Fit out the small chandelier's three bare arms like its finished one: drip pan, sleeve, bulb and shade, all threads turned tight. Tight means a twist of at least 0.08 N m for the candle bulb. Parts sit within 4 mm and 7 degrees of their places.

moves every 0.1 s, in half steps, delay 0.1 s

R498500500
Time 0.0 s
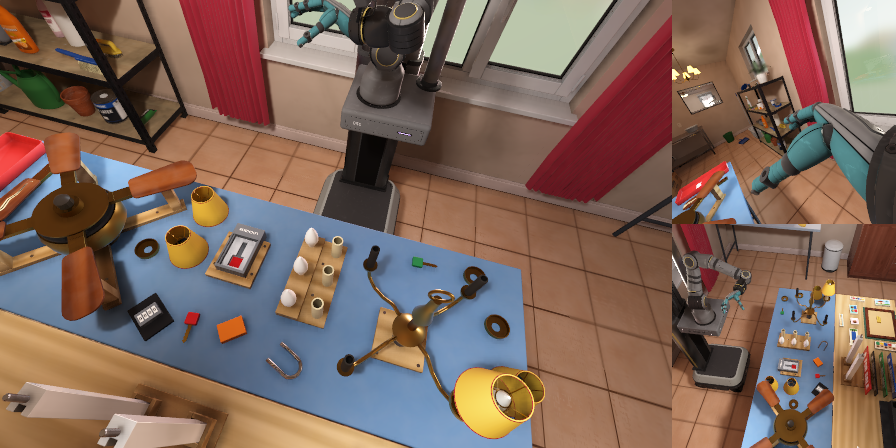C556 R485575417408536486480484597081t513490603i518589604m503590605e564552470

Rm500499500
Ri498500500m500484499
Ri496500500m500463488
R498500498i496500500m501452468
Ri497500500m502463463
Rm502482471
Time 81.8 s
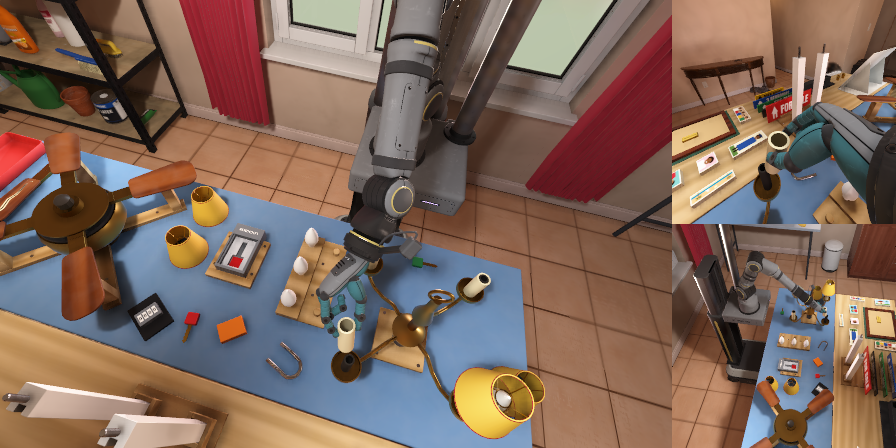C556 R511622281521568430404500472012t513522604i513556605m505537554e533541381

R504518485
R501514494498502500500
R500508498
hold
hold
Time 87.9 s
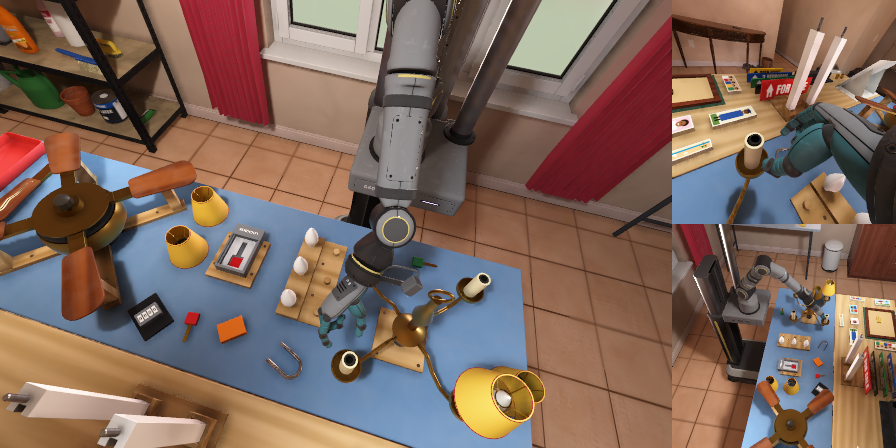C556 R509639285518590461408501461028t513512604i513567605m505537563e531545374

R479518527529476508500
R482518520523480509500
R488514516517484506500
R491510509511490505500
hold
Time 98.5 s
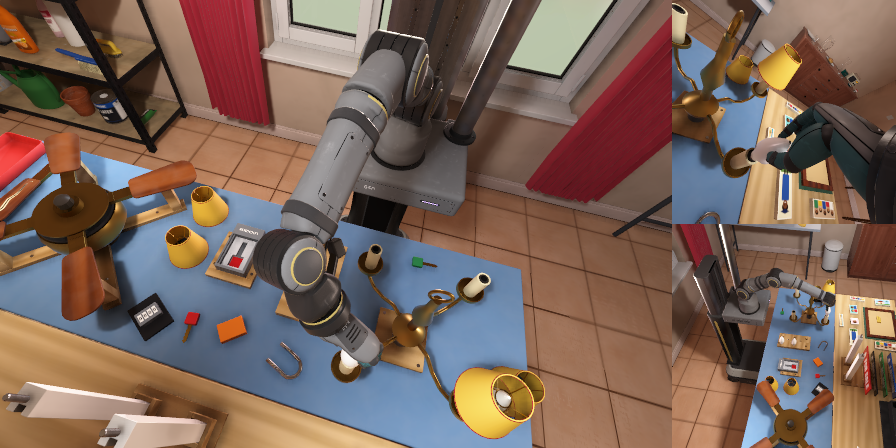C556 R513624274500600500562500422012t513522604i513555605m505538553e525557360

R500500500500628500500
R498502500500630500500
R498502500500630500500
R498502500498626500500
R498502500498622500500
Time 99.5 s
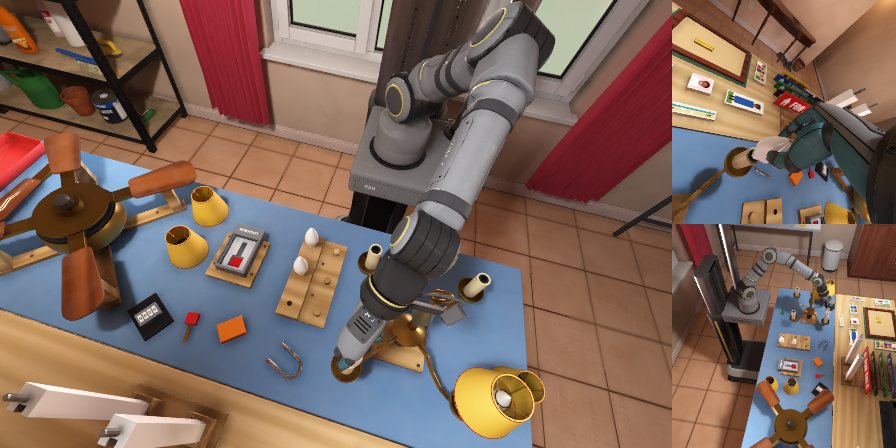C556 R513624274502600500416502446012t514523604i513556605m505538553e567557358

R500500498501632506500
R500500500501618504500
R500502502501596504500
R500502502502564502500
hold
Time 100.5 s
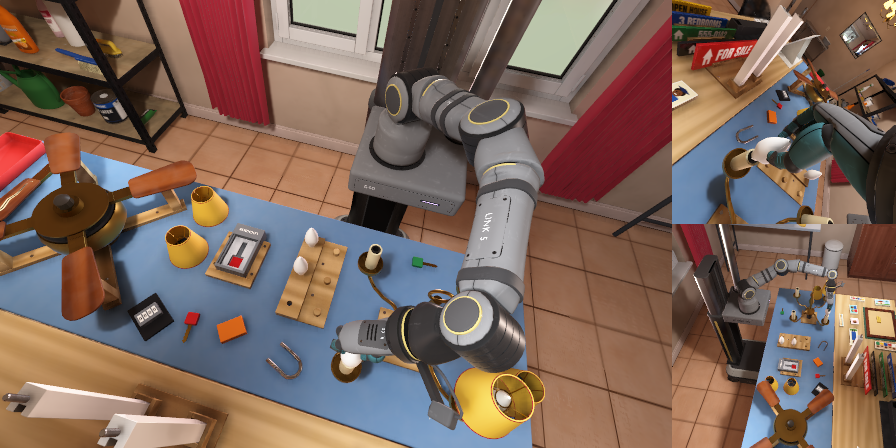C556 R513624274499600500403499525012t513523604i513556605m505538553e564577344

R499500504500472500500t499500500i500499500
R499500504500438498500t500499500i500501500
R498500502500406498500t499498500i500502500
R498500502500382500500t499498500i500502500
R498500502500370502500t499498500i500503500
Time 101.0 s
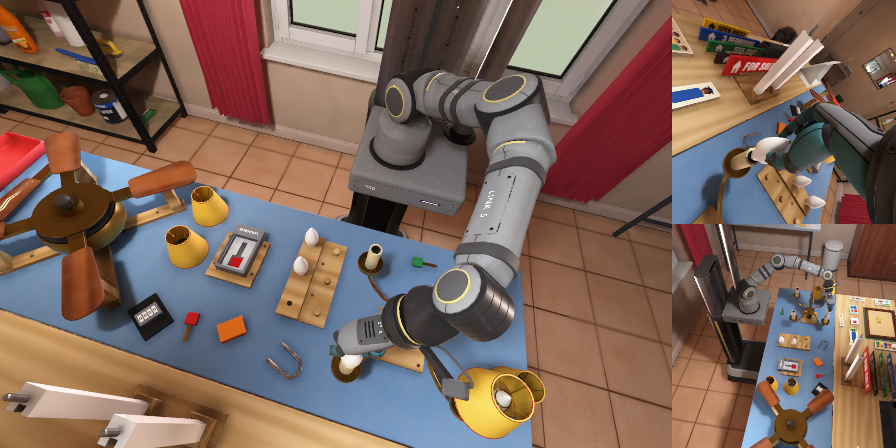C556 R513624274501600500402501482015t513520604i513558605m505538553e570566352

R500504502500366500500t499498500i500502500
R500504502498366500500i500501500
R500500500498368500500t500498500
R500494498496372501500t500499500m500500501
R500488498496374501500
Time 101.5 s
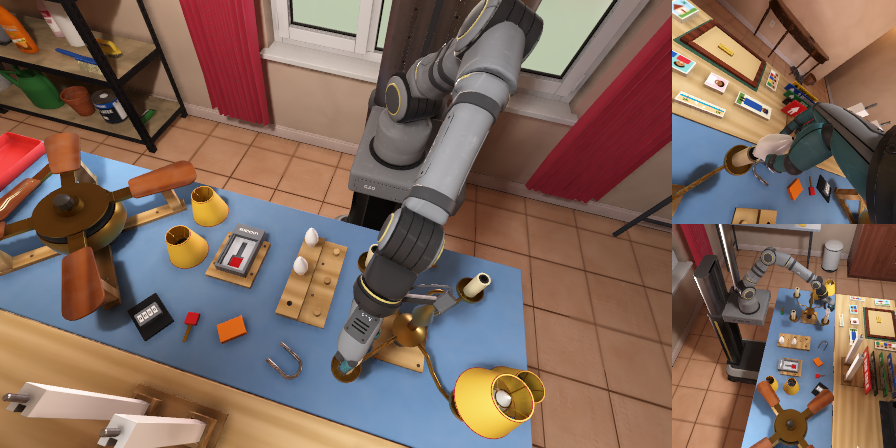C556 R513626275501600502454502411019t513518604i513561605m505538553e551548364

R499486496496374501500e376498520
R499486496496372499500e391520500
R499490496496368497500e402542478
R498494496496366497500
R498496498497366494500t500499500i500501500m500499503
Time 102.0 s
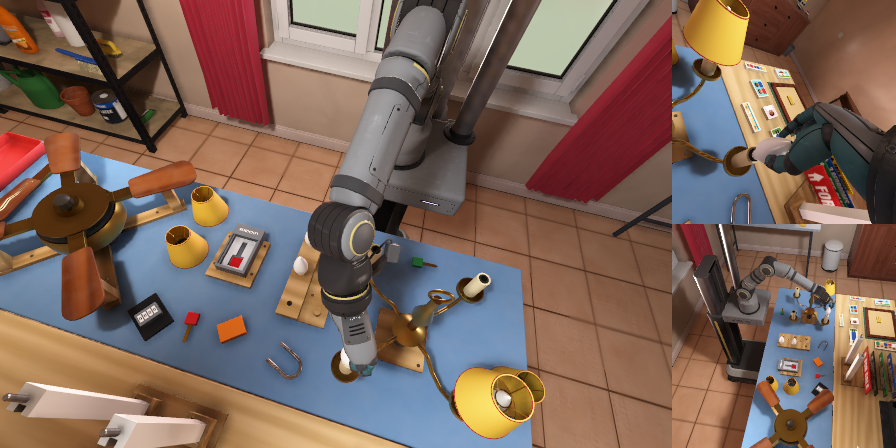C556 R513624274499600501540502408019t513518604i513560605m505538554e530551364

R496498501498380496500m500499505
R496498502499402496500
R496500502500436498500m500500503
R496500502500466498500m500500503
R498500502t500499500i500501500m500500503
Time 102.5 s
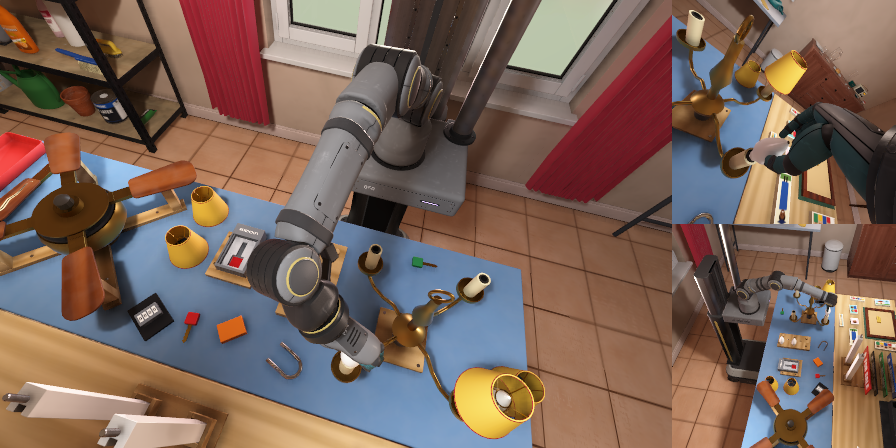C556 R513624274500600500586500449020t513517604i513561605m505537559e521566355

Rm500500503
hold
hold
R498500500500504500500t500505500i500495500m500500501
R498500500500510500500t500510500i500490500
R498500500500522500500t500503500i500497500
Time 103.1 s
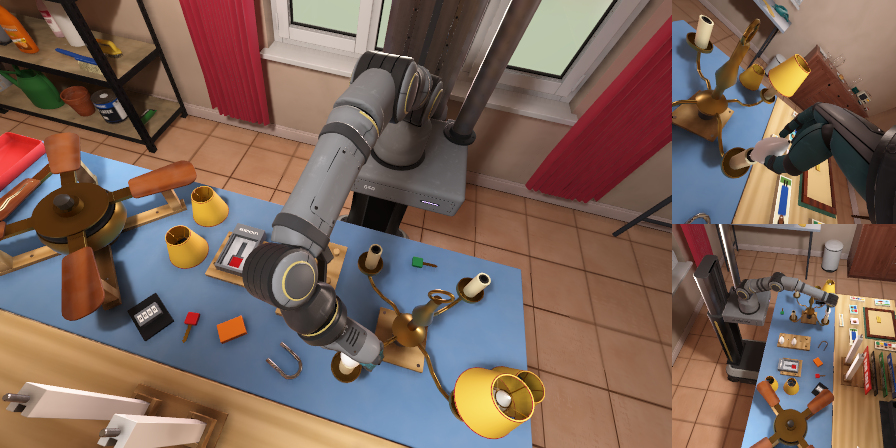C556 R513624274500600500586500449016t513520604i513559605m505537562e520566355

R500498500500538500500t501506499i501495499m500500498
R500500500500568500500t501510497i501492497m500500497
R500500500500598500500
R500500502500618500500t502512497i501491498m500500497
R500500502500628500500m500500497
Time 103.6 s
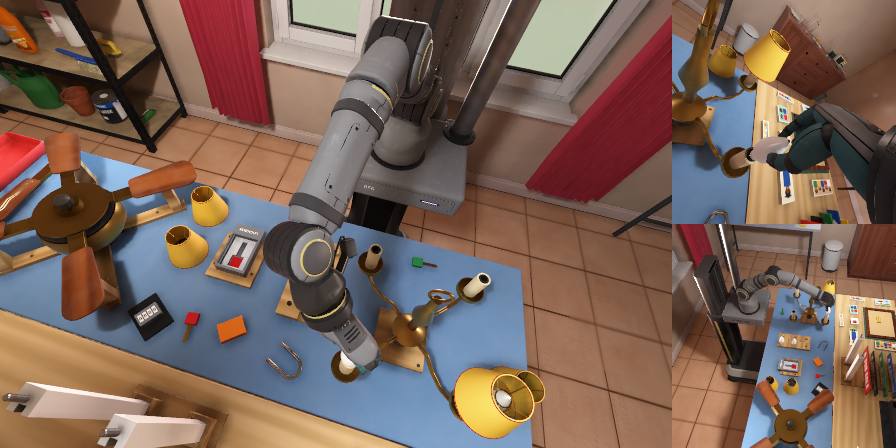C556 R513624274500600500553500415012t512521604i513555604m505537559e526554363

R498500502500630500500
R498500502500628500500m500500497
R500502502498624500500
R500502500498620500500e629504483
R500502500498620500500m500500498
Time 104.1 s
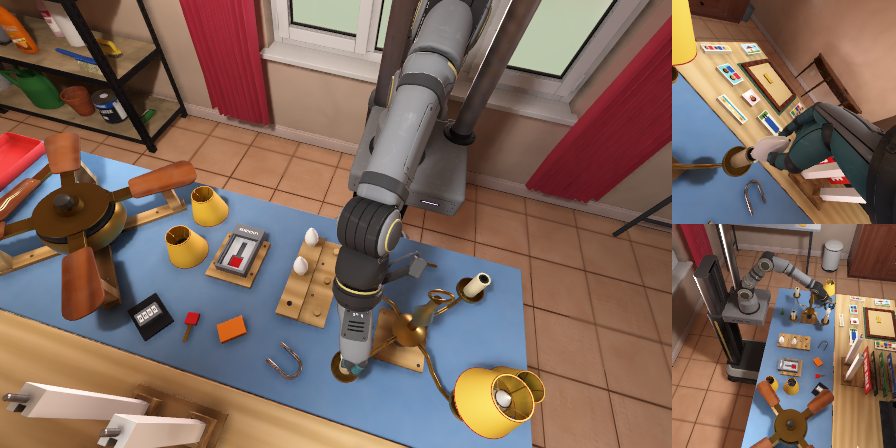C556 R513625274501600501469501405012t512523604i513557605m505537555e546547366

R500500500500624502500
R500498498501628504500
R500498498501632506500t502510498m500501499
R502498498501632506500
R502498498501630504500
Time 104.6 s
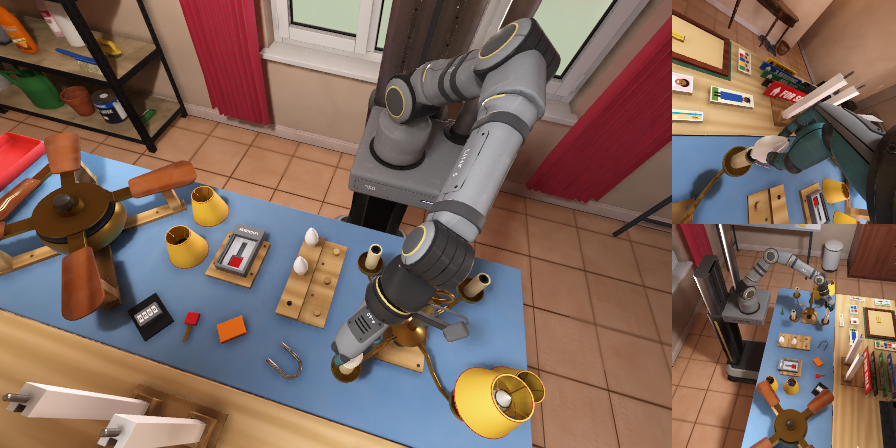C556 R512624274502600500407502463013t513522604i513556605m505537553e569561355

R502500500501616504500
R502500502501598504500
R502502502502564502500t503513497i501490497m500500499
R500502502502534502500
hold
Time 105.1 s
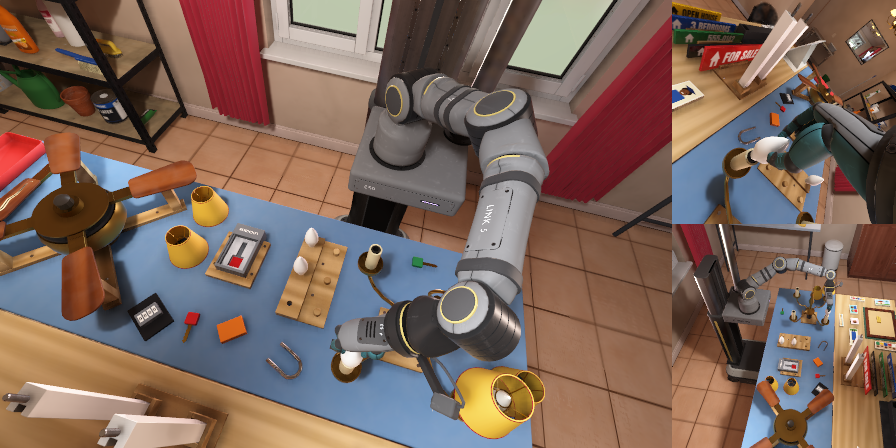C556 R513624274500600499403500523012t512522604i513556605m505538553e565575345

hold
Rt503510498i501491498
Rt502509498i501493498
R498500500500494500500t501505499i500496499
R498500500500484500500t499500500i500499500
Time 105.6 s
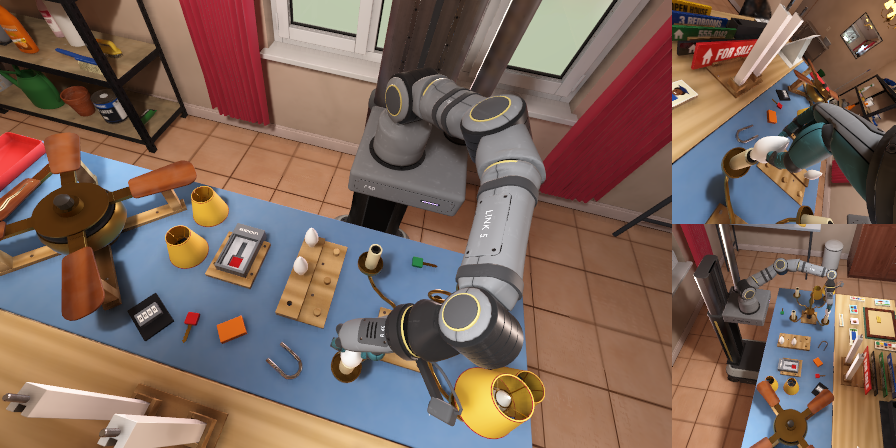C556 R513624274500600500403500524012t513522604i513556605m505538552e565576345

R498500500500458500500t499499500i500501500
R498500500500422500500t500499500
R498500500500392500500t500498500i501502500e533416564
R498500502500374500500t500498500i500503500
R498502502500368500500t500497500i500503500
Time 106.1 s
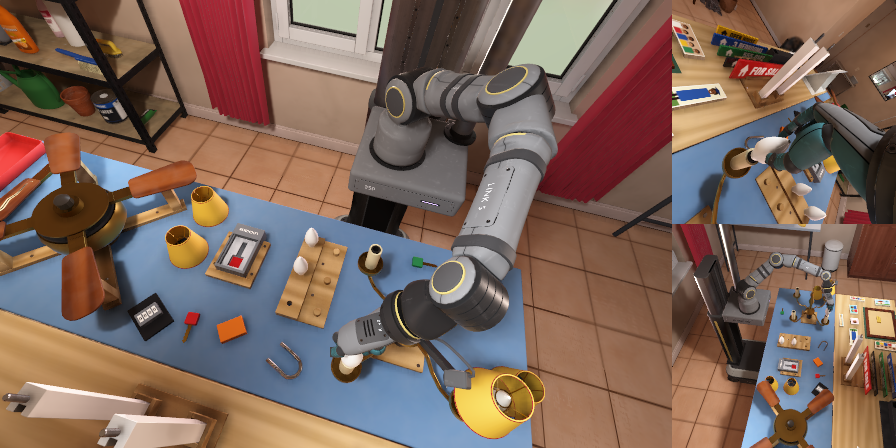C556 R513624274501600500404501472016t513519604i513559605m505538552e570563354

R498502502500366500500
R500502500498368500500t500498500m500499504
R500496500496372501500i500501500m500498506
R500492498496374501500t500499500i500501500m500499506
R500488498496376502500
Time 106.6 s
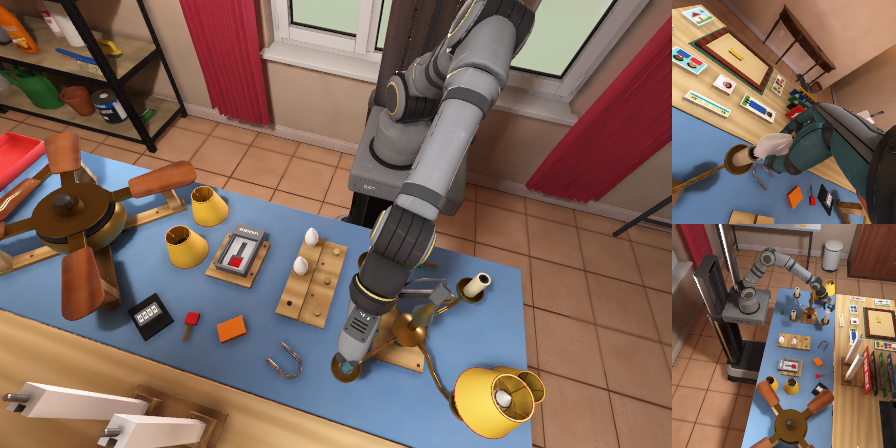C556 R513626275501600502462502408020t513517604i513563605m505536557e548547365

R499488496496372501500
R499488496496370499500i500499500
R499492496496366497500
R499494496496364497500
R498496498498372496500m500500502
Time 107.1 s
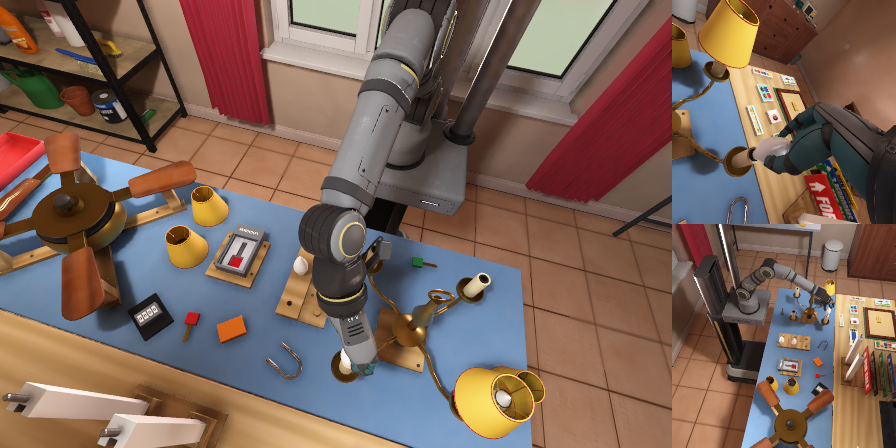C556 R513625274499600501549501413020t513517604i513562605m505536559e527553364

R496498501498388498500m500500503
R495500505500418498500
R497502504500452500500
Rm500500501
hold
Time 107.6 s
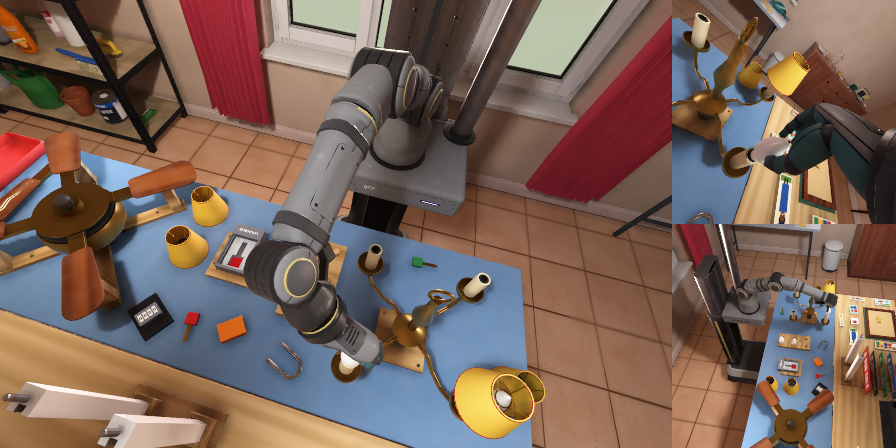C556 R513624274500600500587500450020t513517604i513562605m505536562e519566356

hold
hold
R500500500500504500500t500503500i500498500
R500500500500508500500t500505500i500492500
R500498500500522500500i500490500e513476510
R498498500500538500500t500504500i500495500
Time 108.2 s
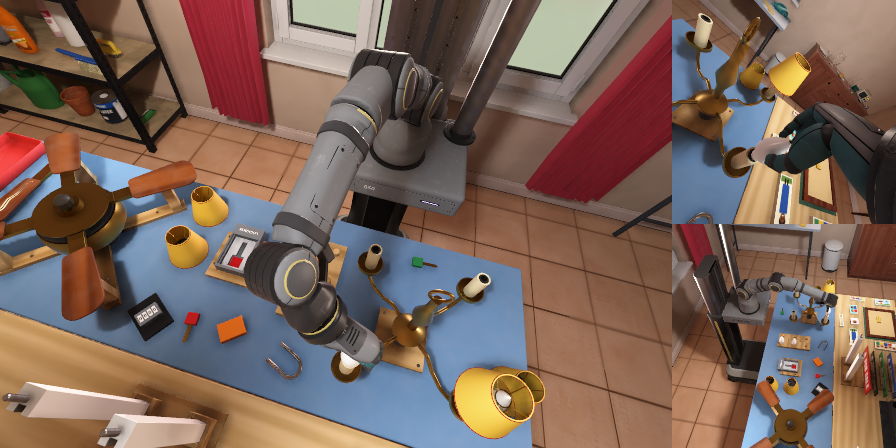C556 R513625274500600500585500447014t513520604i512557606m505536562e520565356

R500498500500570500500t500501500i500498500
R498500500500598500500t501506498i501495498m500500499
R498500502500620500500t502511497i502490497m500500497
R498500502500628500500t502513497i502489497
R496500502500630500500m500500497
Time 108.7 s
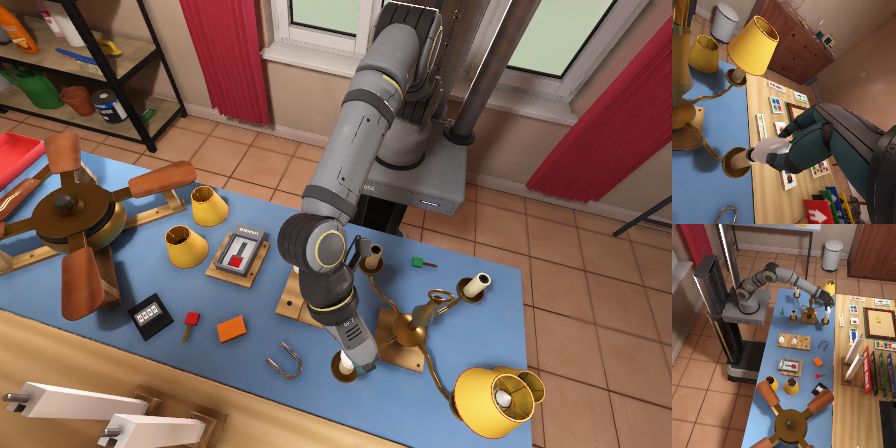C556 R513625274500600501536501407012t512521604i513556605m505536560e529551365

R498500502498628500500i501489497m500500497
R498502502498622500500
R498502502498618500500t502510498m500500497
R498502502498620500500e641526468
R498500502500624502500
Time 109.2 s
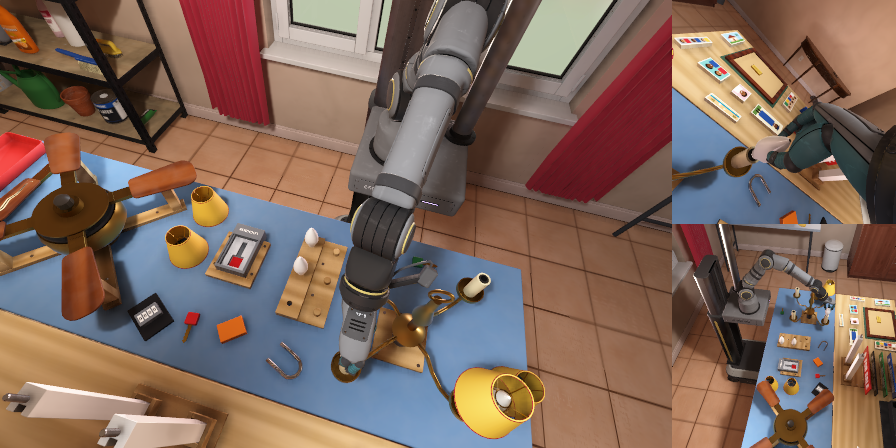C556 R513625274502600500454501411012t513523604i513557605m506536556e550547365

R500498500501628504500m500500498
R500498500501632506500
R500498500501632506500
R500498502501630506500
R502500502502616504500t499511497m500501499
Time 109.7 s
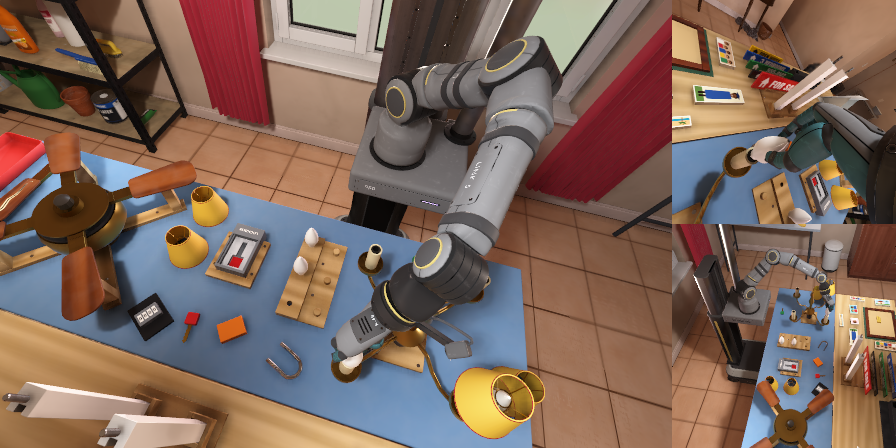C556 R512625274501600499402501481012t514522605i513555605m506536554e570565353

R502500502502596502500
R500502502502564502500
hold
hold
hold
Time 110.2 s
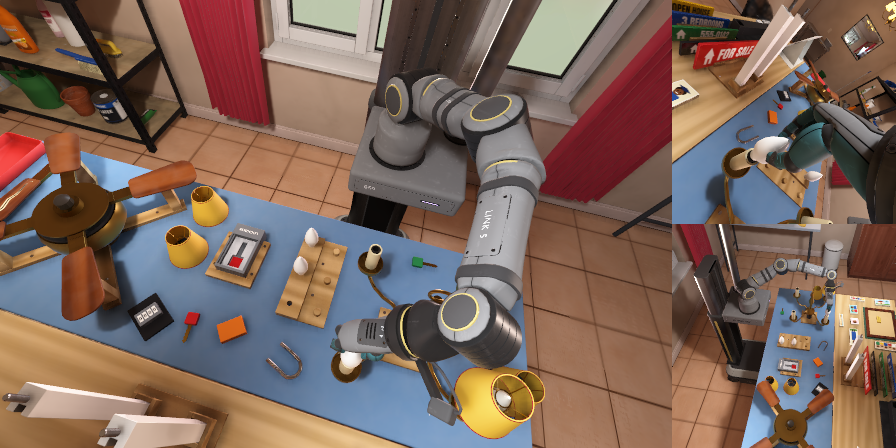C556 R513625274499600500403499525012t513522604i513555605m506537553e565576345

R500500502
hold
R500500502500494500500t500506499i501494499
R498500502500482500500t499500500i500499500
R498500502500456498500t500499500i500501500
R498500502500420498500t500498500i500501500
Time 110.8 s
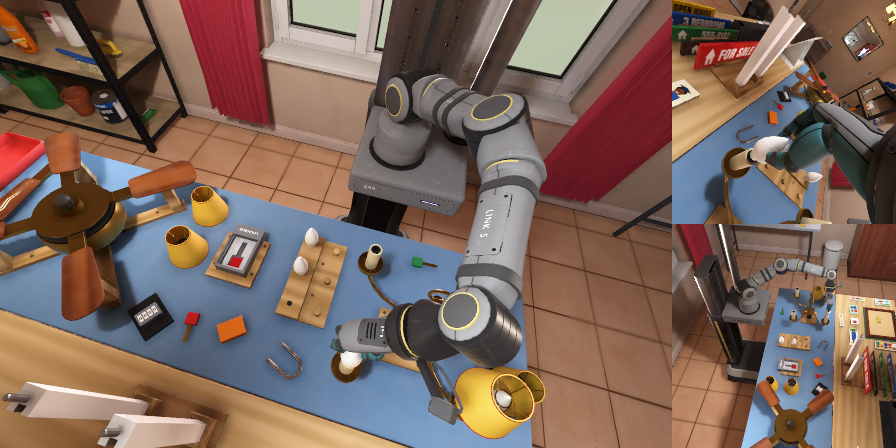C556 R513625274500600500401500517014t513520605i513557605m506537553e567574346

R498500502500392498500t500498500i500502500
R500500502498374500500t499497500i500503500
R498502502498368500500t499496500i500504500
R500502502498366500500t500497500m500500501
R500500500498368502500m500499503
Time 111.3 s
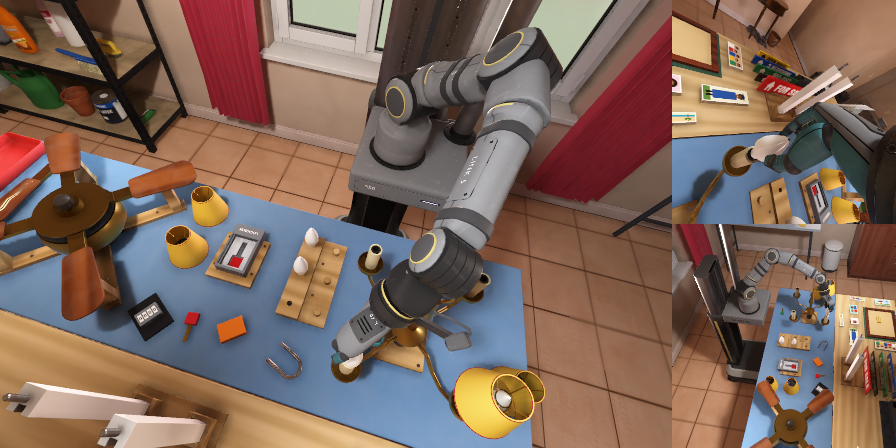C556 R512626275502600501420502440020t513516605i513561605m506537553e564554359

R500496498498372502500m500499506
R500492498496374502500m500500505
R499490496496374501500
R499488496496372499500m500500501e380510511
R499488496496370499500m500500501
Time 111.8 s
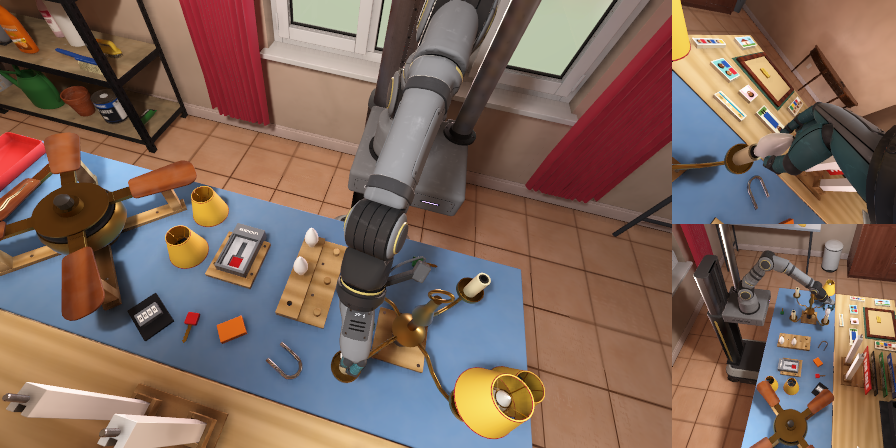C556 R513626275500600502495502400022t513516605i513563605m505537559e538547367

R499490496496366497500
R499494496496364497500
R498496498498372496500m500500501
R496500502498388498500t499500500m500500502
R497500504500418498500m500500502
